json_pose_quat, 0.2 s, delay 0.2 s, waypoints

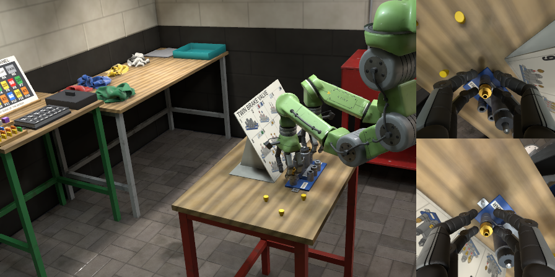R 406 -183 67, 0 0 -100, -75 66 0, 27, tips 18 -21 146, 18 22 146, -18 22 147, -18 -22 147. L 428 20 67, 0 0 -100, 76 -65 0, 27, tips 19 21 147, 18 -22 147, -18 -21 147, -18 21 147. Base. Camera -116 1402 882, 49 -77 -41, -86 -50 -9
{"right": {"position": [0.406, -0.183, 0.067], "rotation": [0.001, 0.413, -0.911, -0.001], "gripper": 0.027, "thumb": [0.018, -0.021, 0.146], "index": [0.018, 0.022, 0.146], "middle": [-0.018, 0.022, 0.147], "ring": [-0.018, -0.022, 0.147]}, "left": {"position": [0.428, 0.020, 0.067], "rotation": [0.001, 0.909, 0.416, 0.000], "gripper": 0.027, "thumb": [0.019, 0.021, 0.147], "index": [0.018, -0.022, 0.147], "middle": [-0.018, -0.021, 0.147], "ring": [-0.018, 0.021, 0.147]}, "base": [0.000, 0.000, 0.000]}

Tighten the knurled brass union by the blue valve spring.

{"right": {"position": [0.421, -0.187, 0.067], "rotation": [0.002, 0.784, -0.621, -0.002], "thumb": [0.018, -0.022, 0.146], "index": [0.018, 0.023, 0.147]}, "left": {"position": [0.412, 0.025, 0.067], "rotation": [0.001, 0.618, 0.786, 0.000]}}
